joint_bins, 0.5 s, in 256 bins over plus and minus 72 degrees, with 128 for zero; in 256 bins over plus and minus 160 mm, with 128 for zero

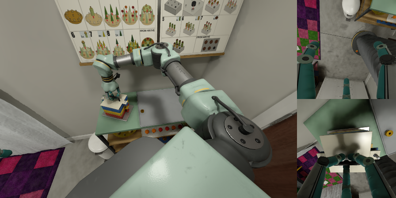R joints 93 29 -102 84 -115 91 28, 577 -152 153, 6 3 -100, -100 0 -6, 8, tips 0 -12 146, 10 6 146, -10 6 146. L joints 111 61 -86 124 -114 129 -60, 369 289 336, 0 0 -100, 19 -98 0, 142, tips 0 82 147, 71 -41 147, -71 -41 147. Torso joints 400. Base. Head -39 48. Camera 88 -49 634, 52 -42 -74, -63 -78 0

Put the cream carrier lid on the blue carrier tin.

128 128 128 128 128 128 128 14 128 128 128 128 128 128 128 128 128 128 128 128 128 128 128 128 255 128 128 128 128 128 128 128 128 128 128 128 128 128 128 128
